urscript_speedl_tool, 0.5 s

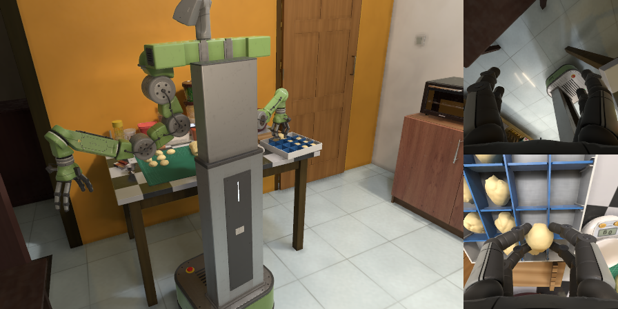R 274 674 1881, -1 100 0, -85 -1 -53, 26, tips 19 -21 146, 18 20 146, -18 21 147, -18 -21 147. L -643 616 1092, 0 100 0, 21 0 98, 126, tips 18 74 147, 18 -74 147, -18 -74 147, -18 74 147. Base. Camera 754, -2 39 92, 100 4 0

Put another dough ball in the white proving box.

speedl(in_tool([0.012, -0.028, 0.010, 0.00, 0.00, 0.00]), a=5) # right
rq_move(208) # right
set_thumb([0.000, 0.000, 0.000]) # right
set_index([0.000, 0.000, 0.000]) # right
set_middle([0.000, 0.000, 0.000]) # right
set_ring([0.000, 0.000, 0.000]) # right
speedl(in_tool([0.000, 0.000, 0.000, 0.00, 0.00, 0.00]), a=5) # left
rq_move(0) # left
set_thumb([0.000, 0.000, 0.000]) # left
set_index([0.000, 0.000, 0.000]) # left
set_middle([0.000, 0.000, 0.000]) # left
set_ring([0.000, 0.000, 0.000]) # left
set_base([0.000, 0.000, 0.000])
